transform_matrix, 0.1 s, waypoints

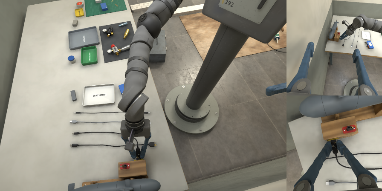R 743 39 55, 33 33 -89, 72 -70 1, 16. L 467 283 370, 76 -41 -51, -53 -84 -11, 124. Camera 789 137 713, -33 -35 -88, -69 73 -3
right matrix: 0.618 0.715 0.327 0.743 0.637 -0.699 0.326 0.039 0.462 0.007 -0.887 0.055; gripper: 0.016
left matrix: 0.385 -0.529 0.756 0.467 -0.357 -0.841 -0.407 0.283 0.851 -0.114 -0.512 0.370; gripper: 0.124

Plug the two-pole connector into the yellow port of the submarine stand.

right matrix: 0.622 0.714 0.320 0.742 0.636 -0.700 0.325 0.038 0.456 0.001 -0.890 0.055; gripper: 0.023
left matrix: 0.384 -0.530 0.756 0.467 -0.358 -0.840 -0.407 0.283 0.851 -0.114 -0.512 0.370
